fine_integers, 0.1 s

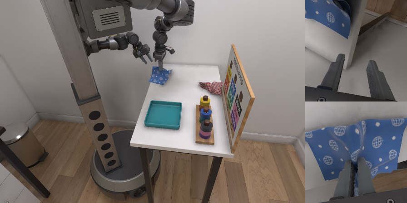R 388 62 847, 0 0 -100, -71 -70 0, 8. L 364 196 849, 46 -8 -88, -70 57 -42, 37. Base. Camera -145 -889 1451, 33 70 -63, 88 -47 -6
38807,6153,84666,28989,-12074,-69,770,36359,19597,84888,-12322,24283,-4084,3677,0,0,0

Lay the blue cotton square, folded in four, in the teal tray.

38840,5940,86854,29040,-11947,-70,419,36360,19601,84873,-12324,24284,-4082,3677,19,0,0
